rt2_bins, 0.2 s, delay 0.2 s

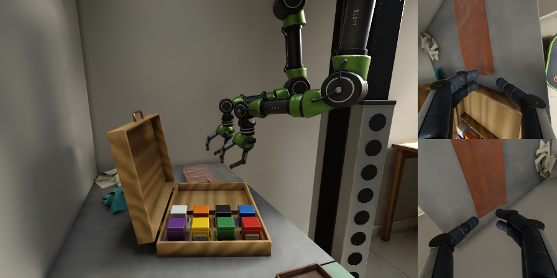R 419 -256 98, 57 -3 -82, 82 -5 57, 30, tips 0 -24 146, 12 23 147, -12 23 146. L 374 -51 97, 56 -10 -82, -81 14 -57, 30, tips 0 24 145, 12 -23 146, -12 -23 147. Base. Camera 530 827 399, -8 -97 -22, -100 9 0

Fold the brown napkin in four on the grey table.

0 133 131 125 124 129 144 187 128 126 128 128 129 128 128 130 128 130 138 130 127 128 125 195 128 128 128 128 128 128 128 128 128 128 128 128
